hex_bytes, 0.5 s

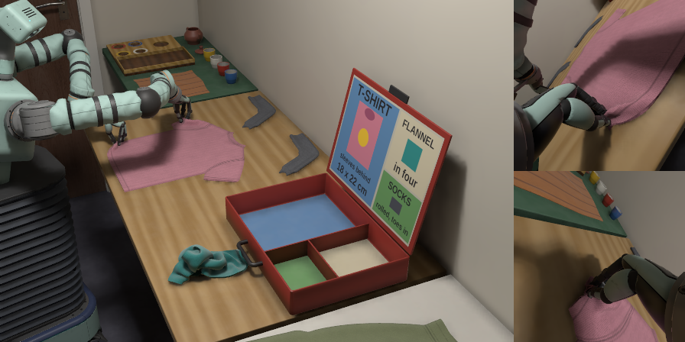R -291 1089 2214, -1 100 0, 61 1 79, 0, tips 12 29 105, 18 41 105, 3 42 105. L -497 1088 2042, 0 100 0, -99 0 -12, 0, tips 12 -30 105, 18 -43 106, 4 -43 106. Base. Camera 1882, -1 51 86, 100 2 0

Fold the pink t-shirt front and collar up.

7A77CD6857D28E390FFFF80580D7F38008008008008008008287FB74D7E779C7EAFFF800800800800800800800800800800800800
